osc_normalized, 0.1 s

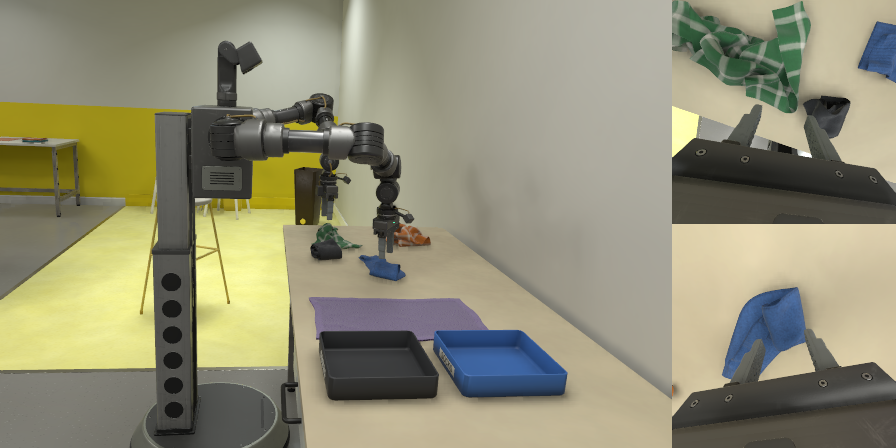R 574 -121 905, 5 6 -100, -58 -81 -8, 56. L 418 215 957, 0 0 -100, 18 -98 0, 60. Base. Camera 139 -1819 1385, 15 96 -22, 99 -14 5

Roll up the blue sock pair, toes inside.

[-0.017, -0.020, 0.003, 0.026, -0.018, -0.001, -0.05, 0.000, 0.000, 0.000, 0.000, 0.000, 0.000, -0.09, 0.000, 0.000, 0.000]
